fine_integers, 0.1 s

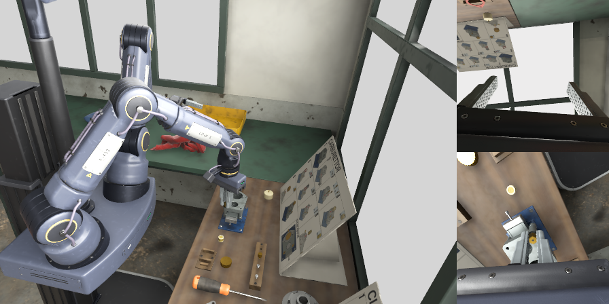R 430 112 93, 0 0 -100, -91 42 0, 11. L 218 476 230, 98 1 -18, 2 98 18, 110. Base. Camera 564 -691 757, -14 85 -50, 98 20 5
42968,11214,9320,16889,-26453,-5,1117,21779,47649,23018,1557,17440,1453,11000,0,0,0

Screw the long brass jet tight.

43049,11306,9348,9594,-29872,-6,17,21762,47671,23014,1562,17428,1459,11000,2,15,7
